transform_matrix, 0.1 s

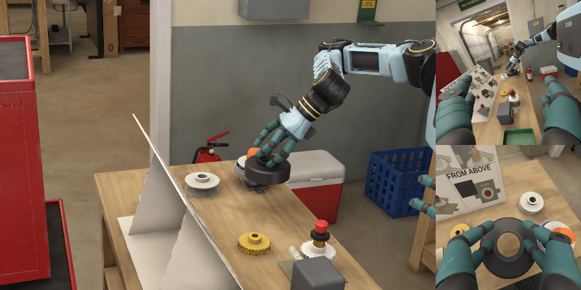R 475 -230 157, 62 -13 -77, -20 -98 0, 43, tips 19 -30 131, 19 30 131, -19 33 131, -19 -33 131. L 349 306 318, 20 -98 -7, -95 -17 -27, 112, tips 19 66 131, 19 -66 131, -19 -66 131, -19 66 131. Base. Camera 876 970 718, -21 -89 -40, -98 21 5
right matrix: 0.760 -0.199 0.619 0.475 -0.152 -0.980 -0.128 -0.230 0.632 0.003 -0.775 0.157; gripper: 0.043; thumb: 0.019 -0.030 0.131; index: 0.019 0.030 0.131; middle: -0.019 0.033 0.131; ring: -0.019 -0.033 0.131
left matrix: -0.251 -0.948 0.198 0.349 -0.116 -0.173 -0.978 0.306 0.961 -0.268 -0.066 0.318; gripper: 0.112; thumb: 0.019 0.066 0.131; index: 0.019 -0.066 0.131; middle: -0.019 -0.066 0.131; ring: -0.019 0.066 0.131
base: 0.000 0.000 0.000

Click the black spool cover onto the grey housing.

right matrix: 0.749 -0.233 0.620 0.480 -0.178 -0.972 -0.150 -0.273 0.638 0.002 -0.770 0.192; gripper: 0.044; middle: -0.019 0.018 0.129; ring: -0.019 -0.018 0.128
left matrix: -0.250 -0.948 0.198 0.348 -0.117 -0.173 -0.978 0.306 0.961 -0.267 -0.067 0.318
